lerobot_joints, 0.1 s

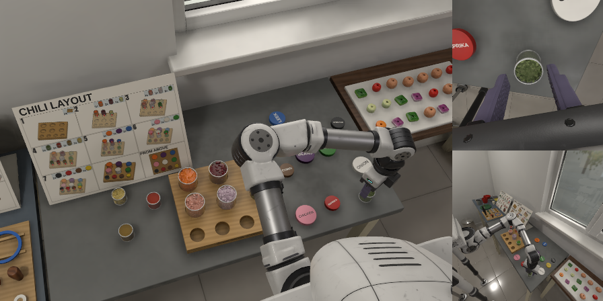R joints -3 106 96 111 77 79 52, 523 -368 61, 0 0 -100, 38 -93 0, 48. Torso joints 567. Base. Camera 109 241 1165, 50 -20 -84, -33 -94 3
{"j1.pos": -2.8, "j2.pos": 106.1, "j3.pos": 95.7, "j4.pos": 110.9, "j5.pos": 76.8, "j6.pos": 79.4, "j7.pos": 51.7, "grip.pos": 44, "t1.pos": 566.9, "forward.pos": 0.0, "left.pos": 0.0, "turn_left.pos": 0.0}

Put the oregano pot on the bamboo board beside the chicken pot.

{"j1.pos": -2.3, "j2.pos": 105.2, "j3.pos": 97.1, "j4.pos": 110.9, "j5.pos": 78.2, "j6.pos": 78.5, "j7.pos": 51.4, "grip.pos": 44, "t1.pos": 566.9, "forward.pos": -0.1, "left.pos": 0.2, "turn_left.pos": 0.0}
